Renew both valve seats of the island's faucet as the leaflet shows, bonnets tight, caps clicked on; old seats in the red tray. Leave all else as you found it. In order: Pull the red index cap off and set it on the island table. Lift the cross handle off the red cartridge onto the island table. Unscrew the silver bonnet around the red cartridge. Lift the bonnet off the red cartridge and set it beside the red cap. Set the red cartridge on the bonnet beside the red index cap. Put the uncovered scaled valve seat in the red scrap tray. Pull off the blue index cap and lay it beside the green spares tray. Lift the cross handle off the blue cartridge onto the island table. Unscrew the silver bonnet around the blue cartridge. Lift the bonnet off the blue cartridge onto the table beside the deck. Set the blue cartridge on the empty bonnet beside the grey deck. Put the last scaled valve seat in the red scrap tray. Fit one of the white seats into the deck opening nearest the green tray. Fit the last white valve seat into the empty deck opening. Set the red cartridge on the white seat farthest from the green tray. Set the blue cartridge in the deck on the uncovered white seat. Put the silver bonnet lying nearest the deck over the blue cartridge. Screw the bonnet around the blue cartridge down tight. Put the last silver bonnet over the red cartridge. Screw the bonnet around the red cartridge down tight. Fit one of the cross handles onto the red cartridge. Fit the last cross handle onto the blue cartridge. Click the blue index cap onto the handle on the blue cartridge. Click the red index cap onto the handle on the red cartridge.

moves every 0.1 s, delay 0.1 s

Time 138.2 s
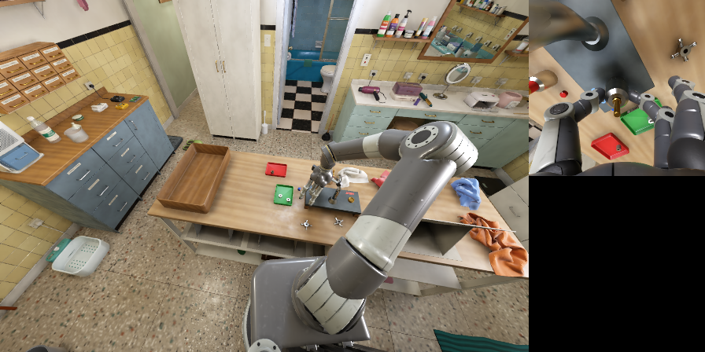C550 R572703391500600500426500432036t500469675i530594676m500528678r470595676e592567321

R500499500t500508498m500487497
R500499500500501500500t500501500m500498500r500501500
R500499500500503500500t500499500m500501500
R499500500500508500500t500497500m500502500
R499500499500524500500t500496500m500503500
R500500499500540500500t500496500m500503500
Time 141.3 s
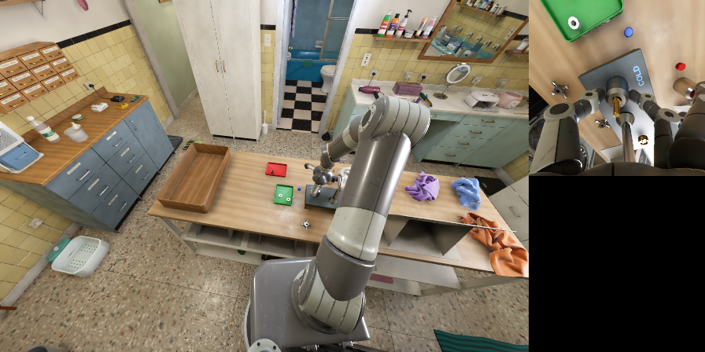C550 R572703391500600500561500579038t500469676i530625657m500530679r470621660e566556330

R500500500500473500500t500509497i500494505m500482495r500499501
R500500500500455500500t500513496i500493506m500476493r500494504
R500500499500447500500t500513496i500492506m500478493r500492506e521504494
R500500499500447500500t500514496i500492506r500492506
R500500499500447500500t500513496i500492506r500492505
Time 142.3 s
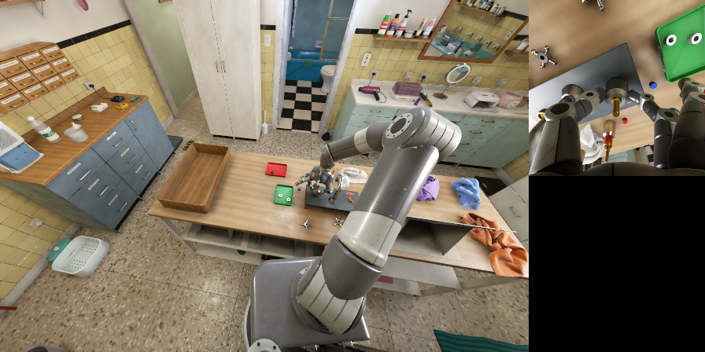C551 R572703391500600500416500553035t500470676i530606670m500528678r470605671e582561325

R500500500500450500500i500492504
R500500500500450500500
R500499499500450500500r500497501
R500500500500450500500
R500500500500465500500
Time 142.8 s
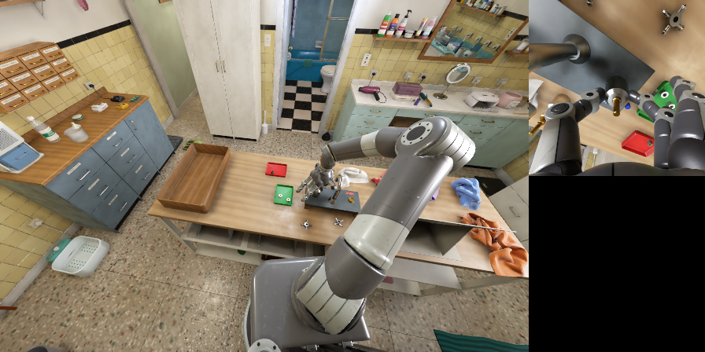C550 R572703391500600500409500459035t500470676i530596676m500528678r470596675e590565322

R500500500500486500500
R500500500
hold
Rt500512496i500499500m500481494
Rt500505499m500491498
R500500500500501500500t500499500i500501500m500501500
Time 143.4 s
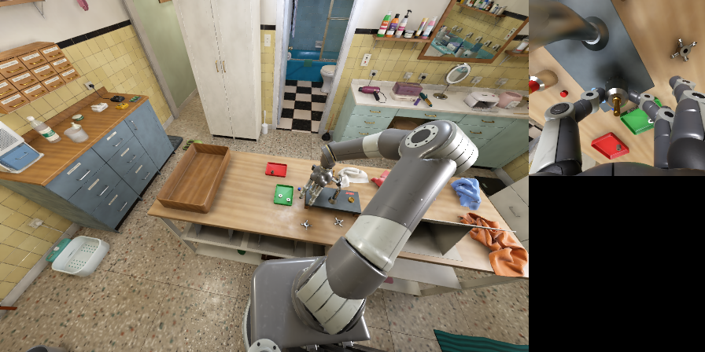C550 R572703391500600500426500432035t500470676i530595676m500528678r470595676e592566321

R500500500500503500500t500498500i500501500m500502500e502501499
R500500500500505500500t500497500m500503500e501501499
R500500500500518500500t500496500m500503500e496498501
R500500500500535500500t500495500i500510494m500505500r500511494
R499500500500545500500i500517490r500517491
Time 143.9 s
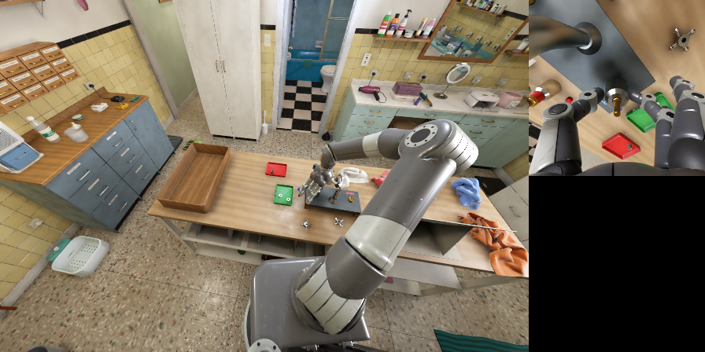C550 R572702391500600500413500450043t500466676i530596676m500532678r470595676e591566321

R500500500500547500500t500498500i500519488r500517490
R500499499500547500500i500518488m500501500r500515490e489493504
R500499500500547500500r500513490
R500500499499547500500i500508494
R500500500500547500500i500504497r500507495
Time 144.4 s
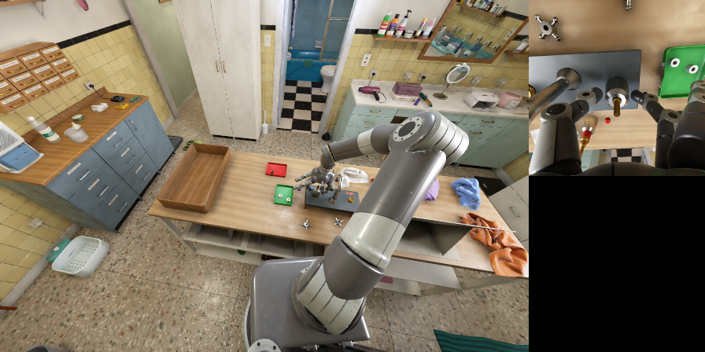C550 R572703391500600500408500538049t500463676i530622660m500535678r470619661e585562324

R500500500500547500500r500504497
R500500500500546500500i500501499
R500499500500547500500e487496504
R500500500500547500500i500502498r500502498
R500500499500546500500
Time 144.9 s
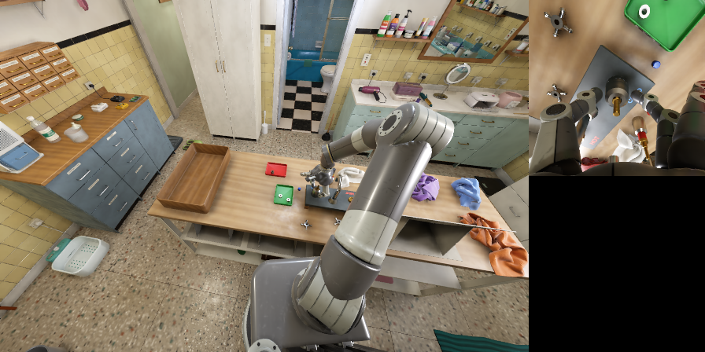C550 R572703391500600500475500597049t500463676i530623659m500535678r470622660e577559326

R499499500500546500500r500504496
R499500500500547500500i500503497
R500500500500546500500
R500500500500532500500r500504496
R500500500500512500500
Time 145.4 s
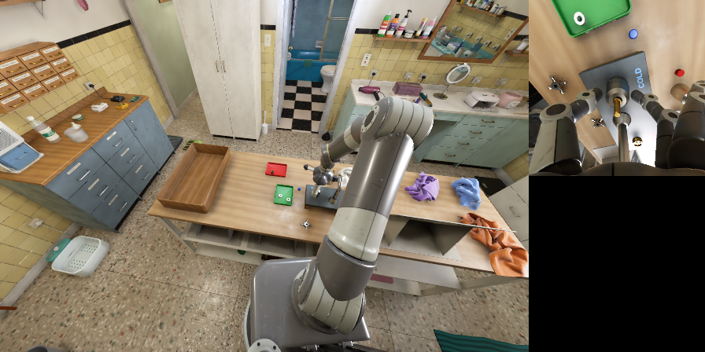C550 R572703391500600500559500581049t500463676i530623659m500535678r470622660e567556329

hold
hold
Rt500502500i500502498m500498500r500503497
Rt500505500m500495500
R500500500500499500500m500495500
R500500500500498500500t500505500m500495500
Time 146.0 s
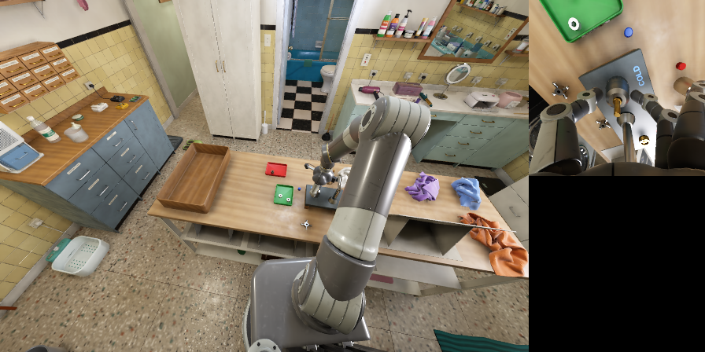C550 R572703391500600500562500578046t500464676i530622660m500533678r470621660e566556330

R500499500500495500500t500505500m500499500
R500499500500490500500t500505500
R500500500500473500500t500503499m500494498r500503497e512502496
R500500500500455500500t500507498i500499500m500485496r500500499
R501500500500447500500t500512496i500496504m500478493r500496503
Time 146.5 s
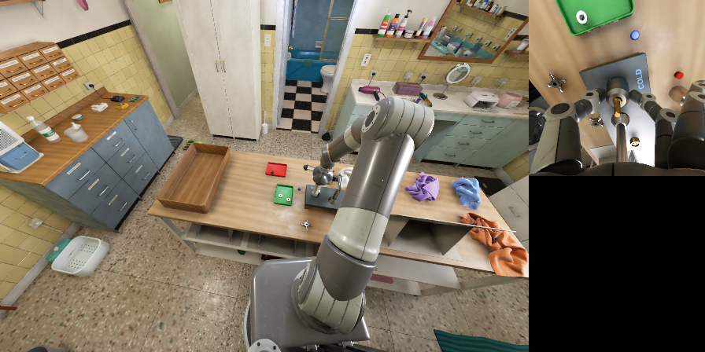C550 R572702391500600500543500590039t500469676i530621660m500531678r470621660e569556329

R501500500500447500500t500512496i500493506r500494505
R500500500500447500500t500514496i500493505m500479494r500494504
R500500500500447500500i500493505r500496503e520507494
R500500500500447500500i500493504r500497502
R500500500500447500500i500493504r500495503
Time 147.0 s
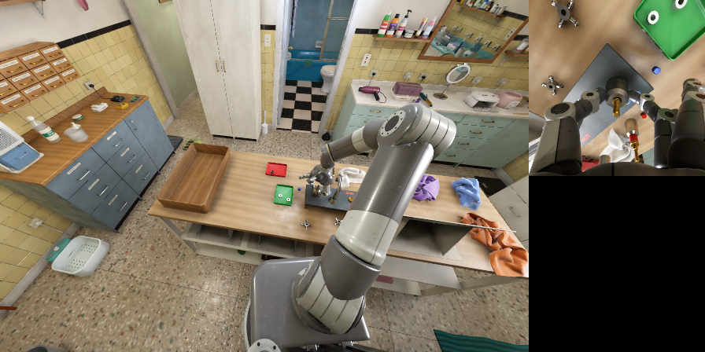C550 R572702391500600500444500583035t500470676i530612667m500528678r470611668e579559325

R500500500500448500500i500493504m500479493r500497502
R500500500500449500500i500492504r500497502
R500500500500450500500i500493504r500496502
R500500500500450500500i500494503r500497501
R500500500500450500500i500495502r500498501e515509496
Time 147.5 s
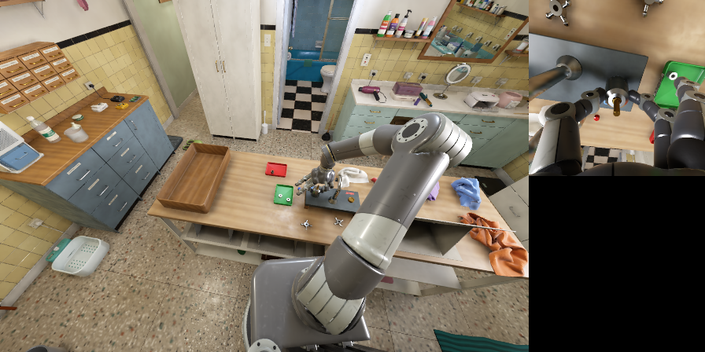C550 R572702391500600500400500497035t500470676i530601674m500528678r470606671e587563323

R500500500500450500500r500496502
R500500500500465500500i500497501r500495503
R499500500500486500500
hold
hold
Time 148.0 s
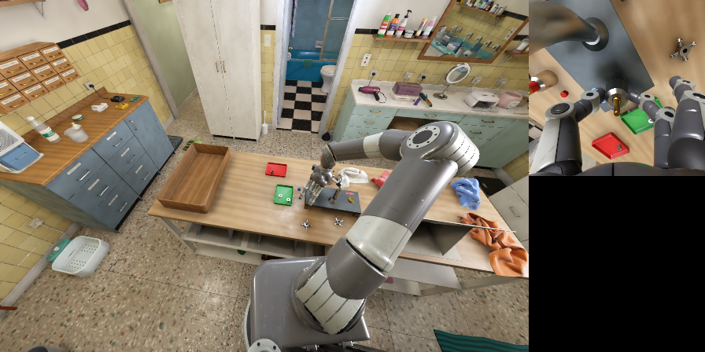C550 R572703391500600500426500432035t500470676i530595676m500528678r470600675e593567321

R500500500t500509497m500487496
R500500500500501500500t500502499m500497499
R500500500500503500500t500499500m500501500r500501500
R500500500500508500500t500498500m500502500
R500500500500524500500t500497500m500503500
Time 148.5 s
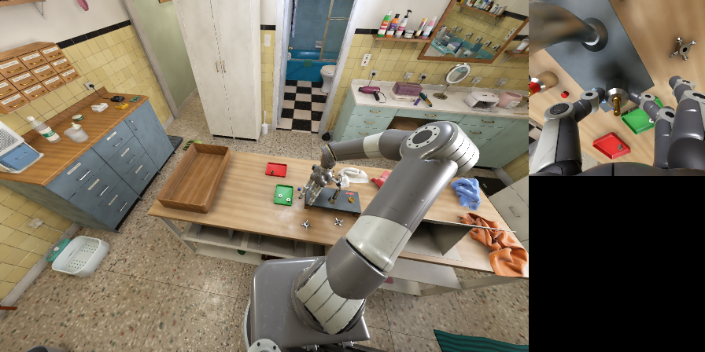C550 R572703391500600500424500435038t500468676i530595676m500530678r470600675e592567321

R500500500500540499500t500495500i500504498m500505500r500502498
R500500500500546499500t500494500i500515492m500505500r500509494e490494503
R499500500500547500500t500496500i500520489m500503500r500518488
R501500499500547500500t500498500i500519488m500501500r500519487
R500499500500547500500i500515489
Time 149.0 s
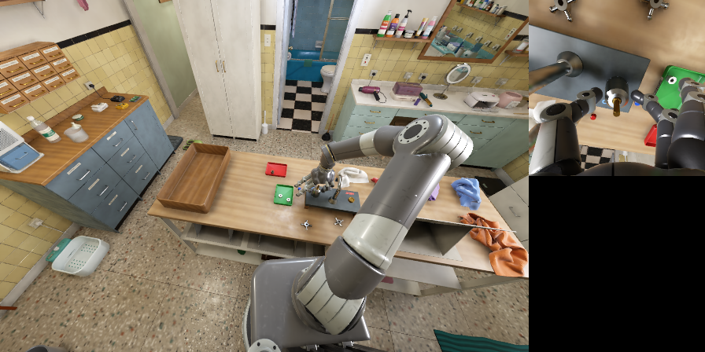C550 R572703391500600500400500508049t500463676i530611668m500535678r470613667e588564323

R499500500500547500500i500510492r500507494
R500499500500547500500i500507494r500505495
R500499500500547500500
R500500500500547500500r500505496
R500500500500546500500r500503497
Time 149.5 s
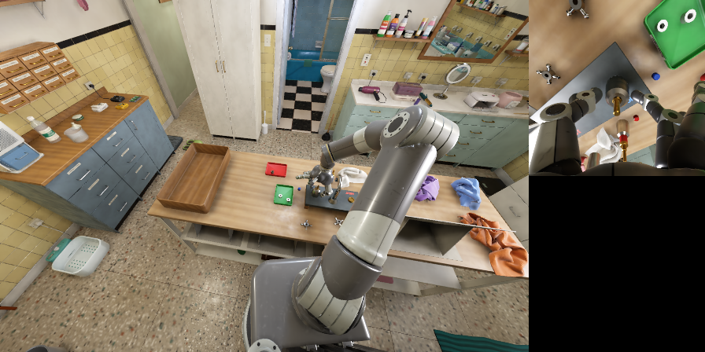C550 R572702391500600500446500584049t500463676i530624657m500535678r470620661e579560325

R500500500500546500500e488496503
R500500499500547500500r500505496
R500500499500547500500r500503497
R499500500500546500500
R500500500500543500500r500505496
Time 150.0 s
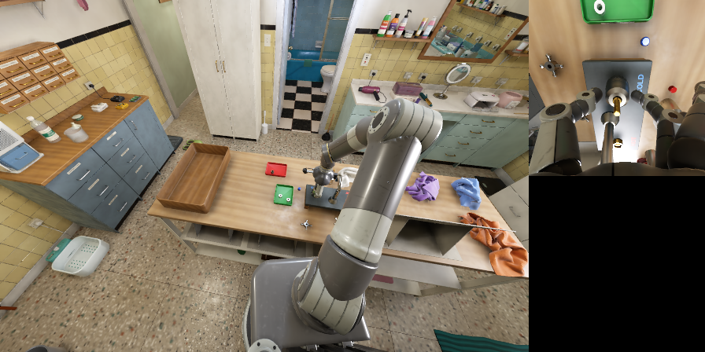C550 R572702391500600500534500594049t500463676i530624657m500535678r470621661e571557328

R500500500500527500500r500503497
hold
Rr500505496
Rr500503497
Rt500504500m500496500r500505495
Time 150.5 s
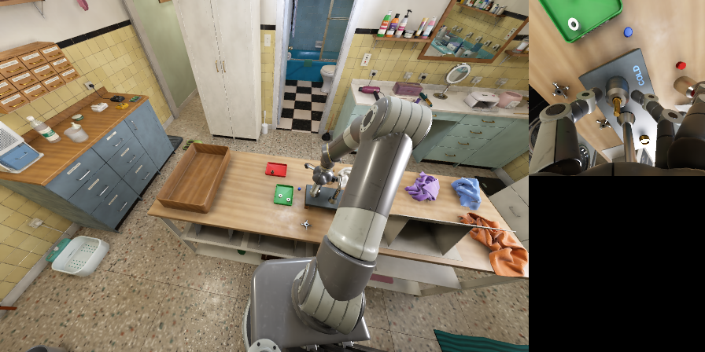C550 R572702391500600500563500578049t500463676i530624657m500535678r470621661e567556329

Rt500505500m500495500
Rt500505500m500495500
R500499500500499500500t500505500m500495500
R500499500500497500500t500505500m500499500
R500500500500495500500t500501500
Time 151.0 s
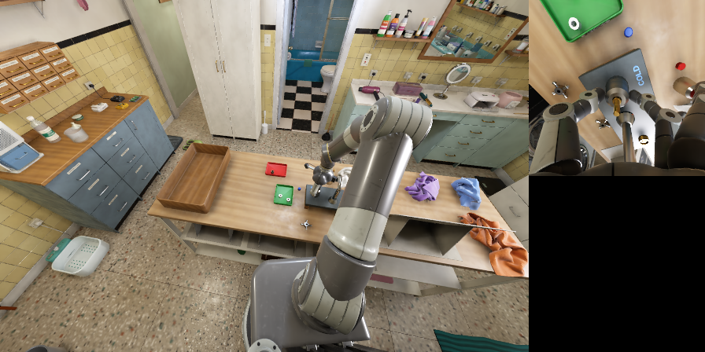C550 R572702391500600500562500579040t500468676i530624657m500531678r470619662e567556329

R500500500500490500500t500504499i500498502m500492498r500504496
R500500500500473500500t500509497i500494505m500483495r500501499
R500500500500455500500t500513496i500493506m500477493r500497503
R500500499500448500500t500513496i500492506m500479493r500494504e521505494
R500500499500447500500t500514496i500492506m500479493r500494504
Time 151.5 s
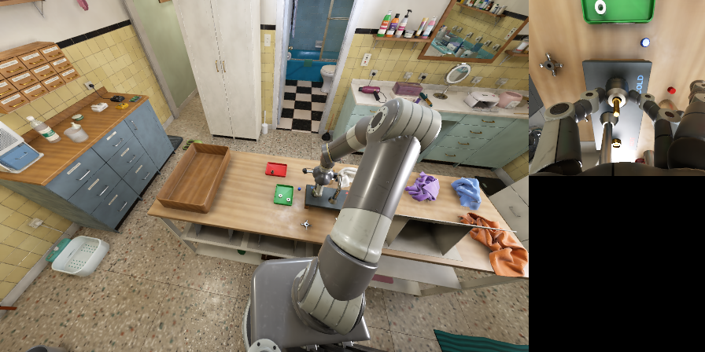C550 R572702391500600500514500599036t500469676i530619662m500529678r470616664e571557328

R500500499500447500500i500492506r500493505
R500500500500447500500i500492505r500492505
R500500500500447500500i500492505m500478493r500492505
R500500500500447500500i500492505
R500500500500448500500i500492505r500495503
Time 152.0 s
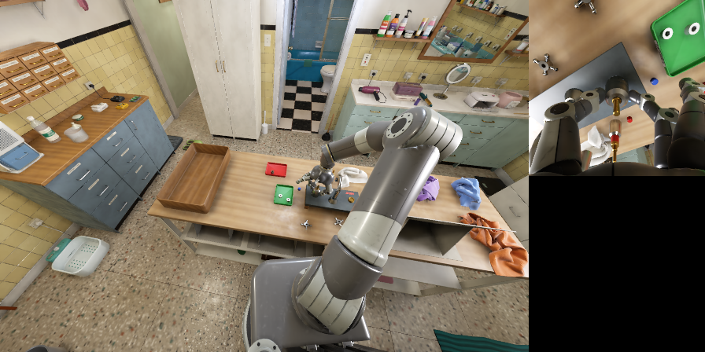C550 R572702391500600500422500562036t500470676i530607670m500529678r470605672e581560325

R500500500500449500500i500492504r500496502e518509494
R500500500499450500500i500493503
R500500500499450500500
R500500500500449500500i500496502r500497501
R500500499500450500500e515509494
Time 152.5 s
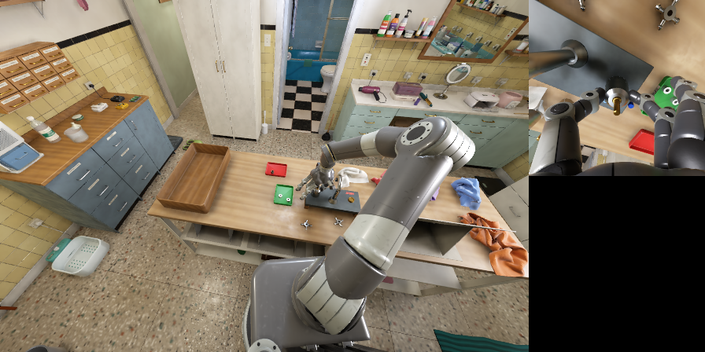C550 R572702391500600500405500468036t500470676i530597675m500529678r470600674e589565322

R500500499500465500500r500497501
Rm500479493r500496501
R500500500500498500500
hold
hold
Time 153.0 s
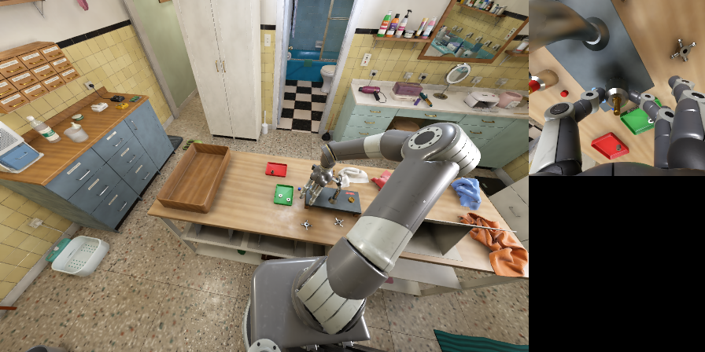C550 R572702391500600500426500432036t500469676i530594677m500529678r470594676e594567320

Rt500512497m500481494
R500500499500501500500t500505499m500491498
R500500499500503500500t500499500m500501500
R500500500500508500500t500498500m500502500
R500500500500524500500t500497500m500503500e498498501
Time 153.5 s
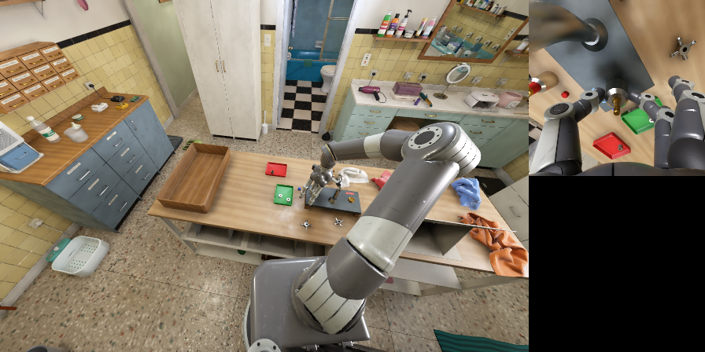C550 R572702391500600500424500435039t500468676i530594677m500530678r470594676e593567320

R500500500500540500500t500496500m500504500
R500500500500546500500t500496500i500511494m500504500r500512495
R500499500500547500500i500519489r500520489
R500499500500547500500i500520488r500517491
R500500500500547500500i500519488r500516489e489494503
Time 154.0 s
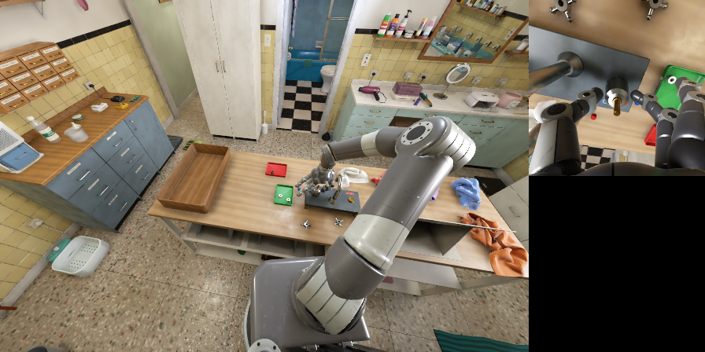C550 R572702391500600500400500509048t500464676i530607670m500535678r470608670e589564322

R500500500500547500500i500513491r500513490
R500500500500546500500i500508493r500510492
R499499500500546500500i500504496r500506495
R499500500500547500500e488494504
R500500499500547500500
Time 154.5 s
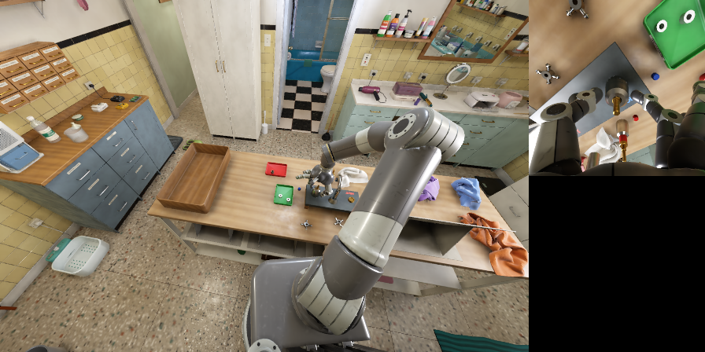C550 R572702391500600500446500584048t500463676i530623658m500535678r470624658e582560324

R501500500500546500500r500501499
R500500500500546500500
R500500500500547500500
R500499499500547500500
R500499500500543500500e487496503
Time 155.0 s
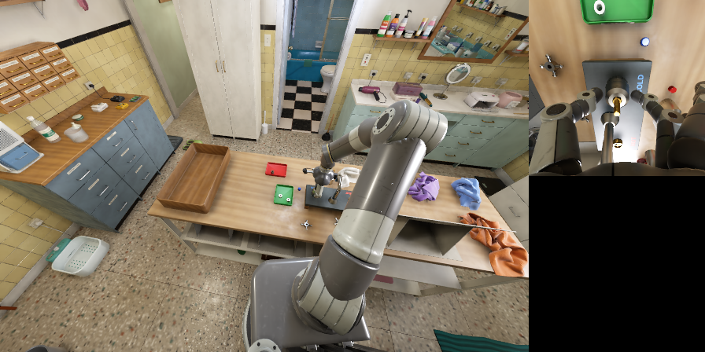C550 R572702391500600500535500594048t500463676i530624657m500535678r470625657e573558327

R500500500500526500500
R500500500500508500500
hold
hold
Rt500505500m500495500
hold
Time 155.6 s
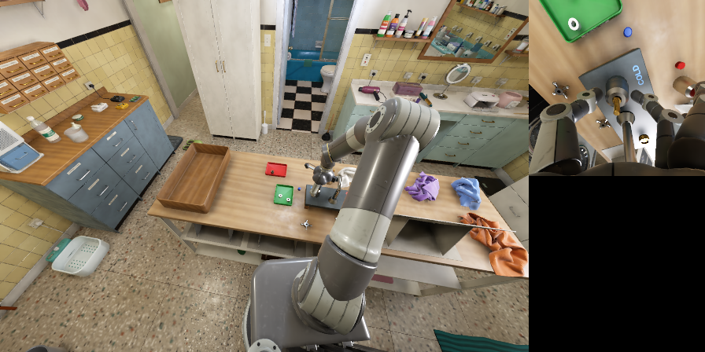C550 R572702391500600500563500578048t500463676i530624657m500535678r470625657e570557328

R500500500500498500500t500505500m500495500
R500500500500497500500t500505500m500495500
R500500500500496500500t500505500m500499500
R500500500500491500500t500502500m500496499
R500500500500476500500t500507498i500497503m500488496r500495504
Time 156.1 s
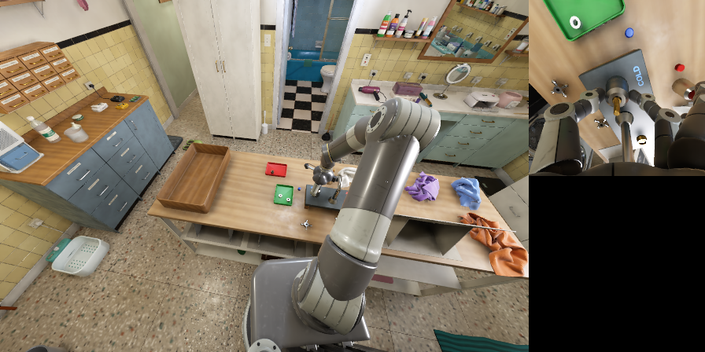C550 R572702391500600500559500581038t500469676i530624657m500530679r470625657e570557328

R501500499500461500500t500511496i500494505m500480493r500493506
R500500500500455500500t500513496i500493506m500479493r500493506
R500500500500454500500t500513496i500492506m500478493r500492506
R500500500500454500500i500492506r500492506e517506495
R500500500500454500500i500492506r500492506
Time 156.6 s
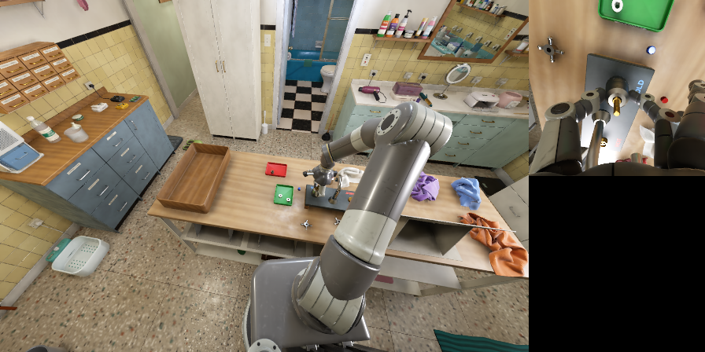C550 R572702391500600500493500600035t500470676i530617663m500528678r470617663e576558326

R500500499500454500500t500513496i500492505r500492505
R500500499500455500500i500492505r500492505
R500500500500455500500i500492505r500492505
R500500500500454500500i500492505r500492505e515508495
R500500500500454500500i500492504r500493504
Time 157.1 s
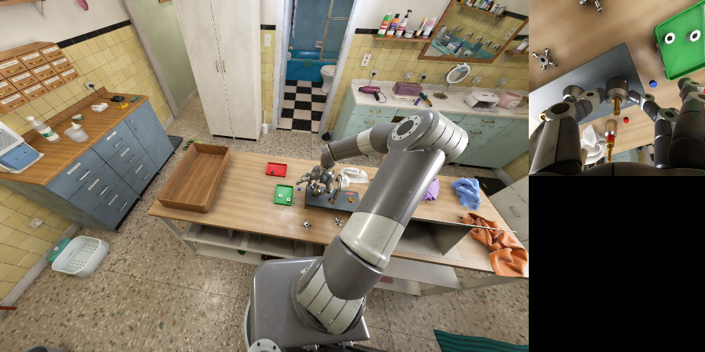C550 R572702391500600500418500557035t500470676i530605671m500528678r470605671e584562323

R500500499500455500500i500493503r500496502
R500500500500455500500
R500499500500457500500i500497502m500479494r500499500
R500498500500474500500
R500496500500492500500i500498501r500498501
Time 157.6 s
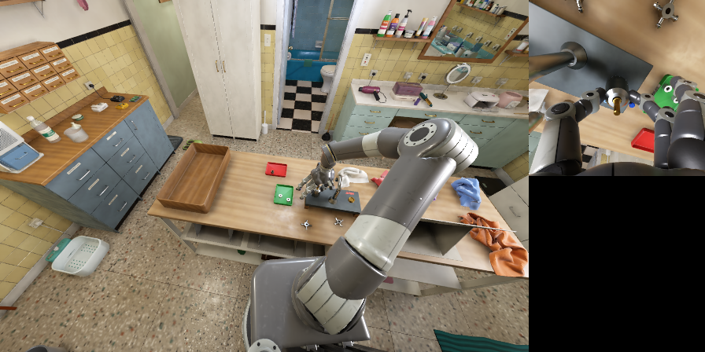C550 R572702391500600500404500473035t500470676i530596675m500528678r470598675e591565321

Rm500479493r500497501
R500498500
hold
hold
hold
R499490500
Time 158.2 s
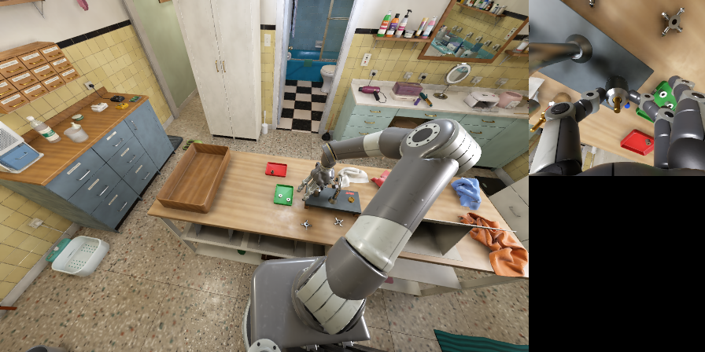C550 R572701391500600500406500466035t500470676i530594676m500528678r470595676e591565320

R500479500e500490491
R500471500e499486488
R500468499e496484487
R500467500e494484486
R500468501e494486488
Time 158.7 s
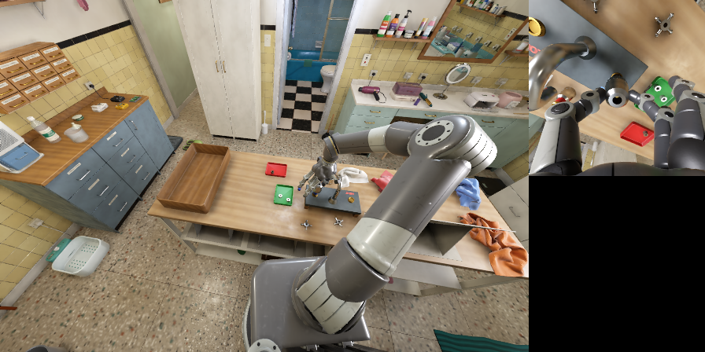C550 R572690391500600500406500467035t500470676i530594676m500528678r470595676e590559315

R501473504499501500500e495490493
R502481511500503500500
R503495523500505500500
R504507533499506500500
R505520538499507500500
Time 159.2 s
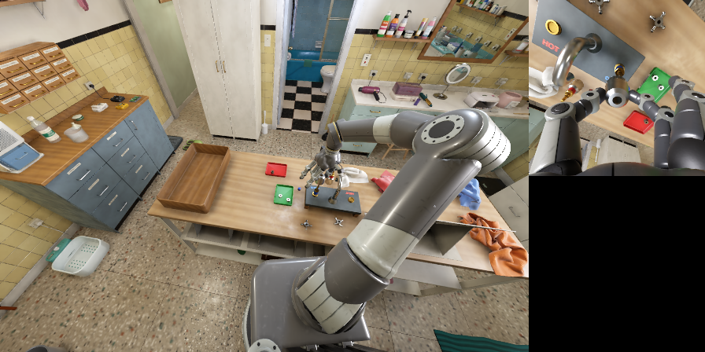C550 R573677396500600500404500471035t500470676i530594676m500528678r470595676e588556314

R505529538500508500500
R505536532501508499500
R504540527501508499500
R503543520501507500500e502536522
R503545514502506500500e503535519
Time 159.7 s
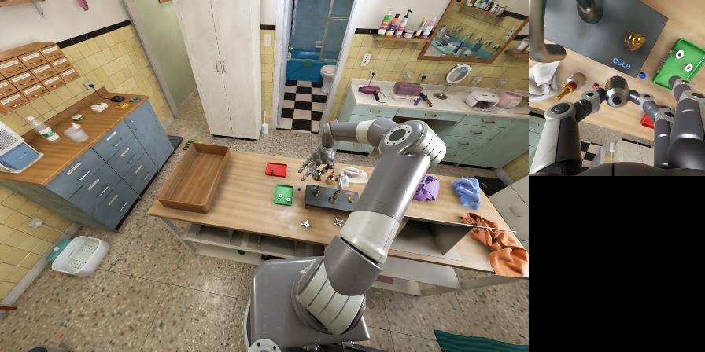C550 R576694415500600499401500485035t500470676i530594676m500528678r470595676e587574332

R502543508502504499500e501529514
R500537503501502499500
R500528500501501500500
R500520500
R501512499
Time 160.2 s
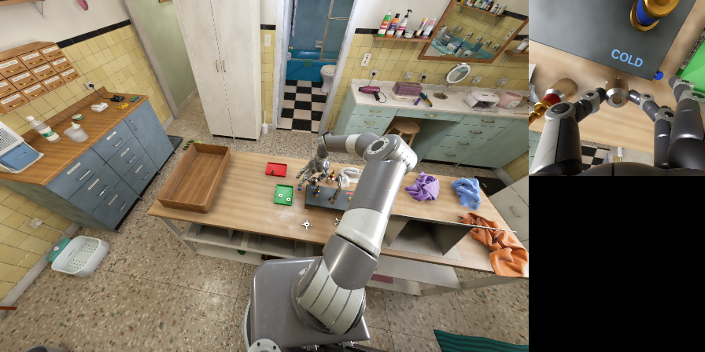C551 R576716419500600499400500492035t500470676i530594676m500528678r470595676e587590339

R500507499
R500502500
hold
hold
R500500500t500510497m500484495
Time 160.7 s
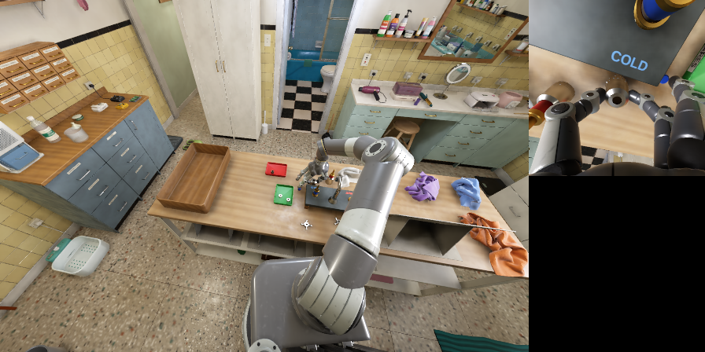C550 R576719419500600500400500492036t500470676i530594676m500529678r470595676e587592340

Rt500503499m500495499
Rt500499500m500501500
Rt500498500m500502500
Rt500497500m500503500
R500499500t500496500m500504500
R500490500500499500500t500495500i500515492m500504500r500514492
R500480500i500517491r500517491
R500470498i500517490r500517490
R499464494500499500500i500516489r500515490
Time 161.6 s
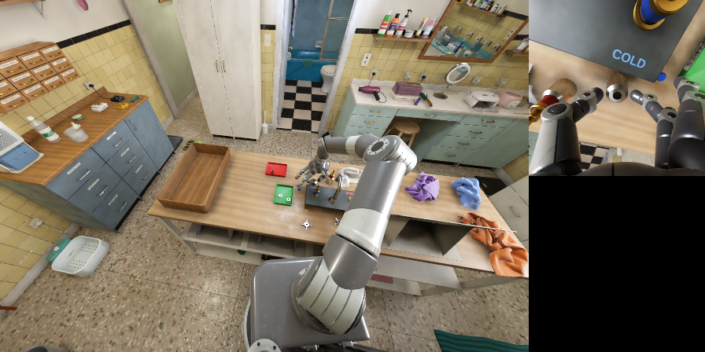C550 R576715419500600500400500491047t500464676i530605671m500534678r470605671e587589339

R497460486500497500500i500514490r500513490
R495461475499495500500i500510492r500510492e504464476
R495468464499494500500i500505496r500506495e506464471
R494477458499494500500i500502498e506466470
R494489458499494500500i500504496
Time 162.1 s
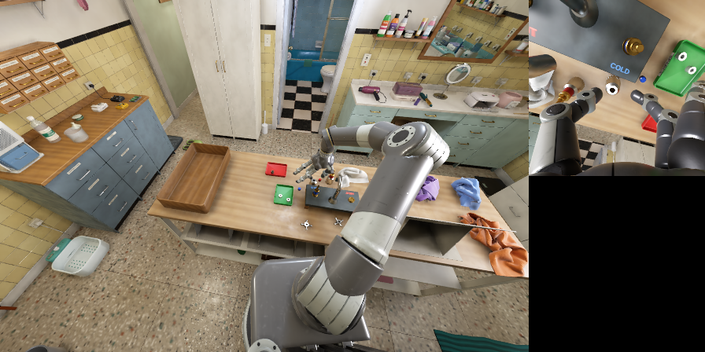C550 R575695408500600501401500484049t500463676i530622660m500535678r470623658e589570328

R494499462499494500500i500503497
R495511473499496501500i500503497
R497519485499497501500i500504496
R499522494
R500519499
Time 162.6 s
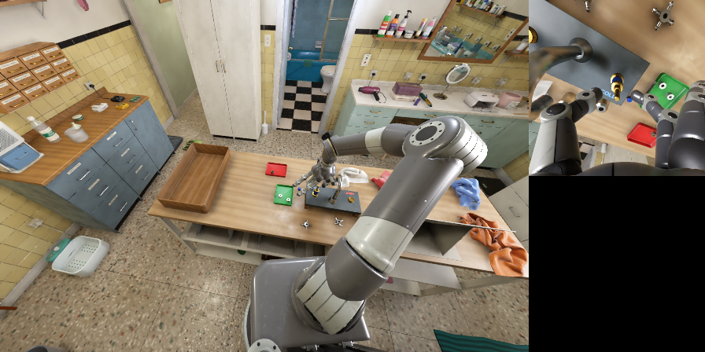C550 R572697391500600500403500475049t500463676i530622660m500535678r470624657e591563319

R500513500
R500507500i500503497
hold
hold
Ri500505496
